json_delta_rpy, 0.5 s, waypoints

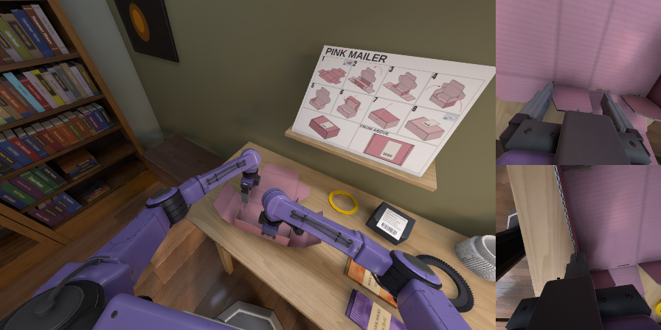R 410 -4 61, 0 1 -100, 99 -14 0, 3. L 596 118 37, -6 1 -100, -99 13 6, 92. Base. Camera 125 17 707, 69 16 -71, 22 -98 0

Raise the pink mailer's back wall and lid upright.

{"right": {"position": {"x": 1.7, "y": -0.6, "z": -11.0}, "rotation": {"roll": -0.2, "pitch": 0.1, "yaw": -0.5}, "grip": 0.01}, "left": {"position": {"x": -23.8, "y": 4.0, "z": 30.9}, "rotation": {"roll": 0.0, "pitch": 0.4, "yaw": 0.0}}}
